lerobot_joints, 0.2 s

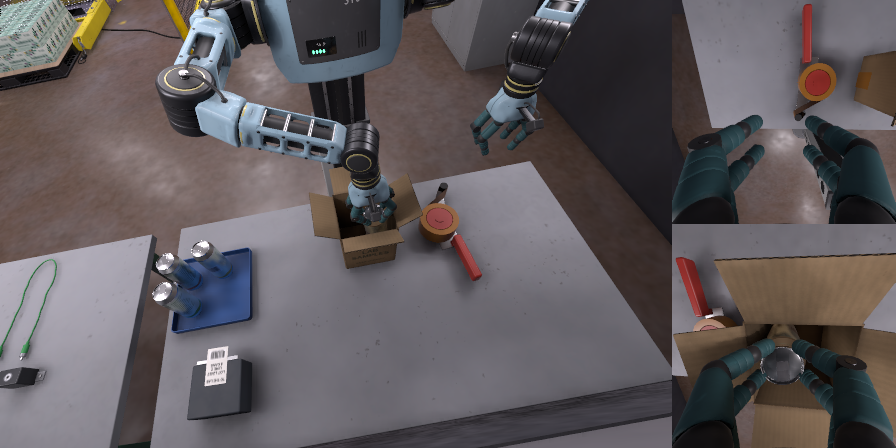R joints 92 17 -106 92 -87 69 -16, 450 6 210, 0 10 -100, 0 -100 -10, 16, tips 20 -17 129, 19 16 130, -19 24 131, -19 -27 130. L joints 113 81 -114 127 -88 87 -45, 374 307 291, 0 0 -100, 0 -100 0, 43, tips 19 29 131, 19 -30 131, -19 -30 131, -19 30 131. Torso joints 872. Base. Camera 839 -77 817, -53 -1 -85, 16 98 -11
{"right_j1.pos": 92.1, "right_j2.pos": 17.0, "right_j3.pos": -106.4, "right_j4.pos": 91.8, "right_j5.pos": -86.8, "right_j6.pos": 68.8, "right_j7.pos": -16.5, "right_grip.pos": 15, "right_thumb_x.pos": 20.2, "right_thumb_y.pos": -16.7, "right_thumb_z.pos": 128.7, "right_index_x.pos": 18.6, "right_index_y.pos": 16.0, "right_index_z.pos": 129.6, "right_middle_x.pos": -18.6, "right_middle_y.pos": 24.2, "right_middle_z.pos": 130.6, "right_ring_x.pos": -18.6, "right_ring_y.pos": -27.4, "right_ring_z.pos": 130.5, "left_j1.pos": 113.0, "left_j2.pos": 81.1, "left_j3.pos": -113.8, "left_j4.pos": 127.3, "left_j5.pos": -87.9, "left_j6.pos": 87.0, "left_j7.pos": -44.6, "left_grip.pos": 39, "left_thumb_x.pos": 18.6, "left_thumb_y.pos": 29.4, "left_thumb_z.pos": 130.7, "left_index_x.pos": 18.6, "left_index_y.pos": -29.9, "left_index_z.pos": 131.2, "left_middle_x.pos": -18.6, "left_middle_y.pos": -29.9, "left_middle_z.pos": 131.2, "left_ring_x.pos": -18.6, "left_ring_y.pos": 30.0, "left_ring_z.pos": 131.2, "t1.pos": 872.5, "forward.pos": 0.0, "left.pos": 0.0, "turn_left.pos": 0.0}

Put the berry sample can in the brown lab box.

{"right_j1.pos": 89.3, "right_j2.pos": 17.5, "right_j3.pos": -108.4, "right_j4.pos": 91.1, "right_j5.pos": -89.0, "right_j6.pos": 64.9, "right_j7.pos": -17.0, "right_grip.pos": 2, "right_thumb_x.pos": 18.4, "right_thumb_y.pos": 3.5, "right_thumb_z.pos": 119.2, "right_index_x.pos": 18.6, "right_index_y.pos": -17.4, "right_index_z.pos": 108.8, "right_middle_x.pos": -18.6, "right_middle_y.pos": -15.8, "right_middle_z.pos": 108.6, "right_ring_x.pos": -18.6, "right_ring_y.pos": 13.6, "right_ring_z.pos": 110.5, "left_j1.pos": 113.0, "left_j2.pos": 81.2, "left_j3.pos": -113.7, "left_j4.pos": 127.3, "left_j5.pos": -87.9, "left_j6.pos": 87.1, "left_j7.pos": -44.6, "left_grip.pos": 39, "left_thumb_x.pos": 18.6, "left_thumb_y.pos": 29.2, "left_thumb_z.pos": 131.3, "left_index_x.pos": 18.6, "left_index_y.pos": -29.7, "left_index_z.pos": 131.4, "left_middle_x.pos": -18.6, "left_middle_y.pos": -29.7, "left_middle_z.pos": 131.4, "left_ring_x.pos": -18.6, "left_ring_y.pos": 29.7, "left_ring_z.pos": 131.4, "t1.pos": 872.3, "forward.pos": 0.0, "left.pos": -0.2, "turn_left.pos": 0.0}
